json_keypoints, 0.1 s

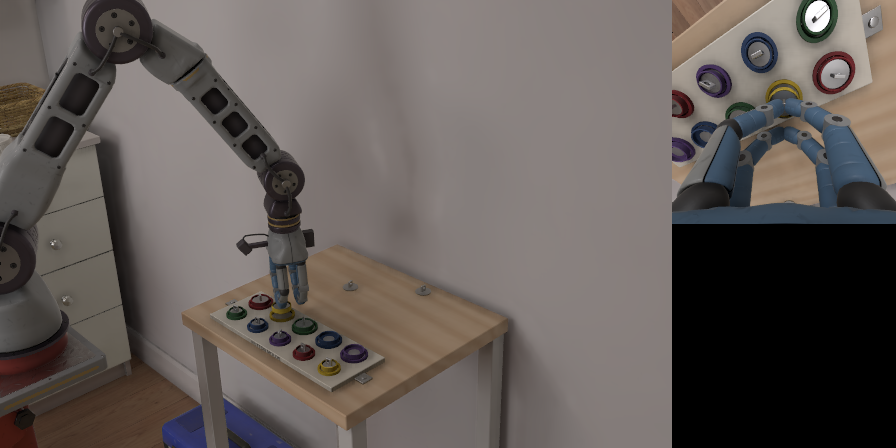R 738 -219 845, 0 0 -100, 43 90 0, 0, tips 18 -6 145, 18 7 146, -18 5 145, -18 -5 145. Base. Camera -122 -1353 1634, 60 69 -41, 74 -67 -5
{"arm": {"points": [737.8, -219.1, 964.7, 733.9, -228.4, 844.7, 742.6, -210.4, 844.7], "thumb": [18.0, -5.8, 145.2], "index": [18.4, 7.2, 145.6], "middle": [-18.4, 4.6, 144.9], "ring": [-18.4, -4.6, 144.8]}, "base": [0.0, 0.0, 0.000]}

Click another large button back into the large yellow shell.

{"arm": {"points": [737.7, -219.1, 963.0, 733.9, -228.5, 843.0, 742.6, -210.5, 843.0], "thumb": [18.1, 18.9, 130.4], "index": [18.4, -29.2, 120.8], "middle": [-18.4, -27.8, 122.1], "ring": [-18.4, 27.7, 122.1]}, "base": [-0.2, 0.0, 0.000]}
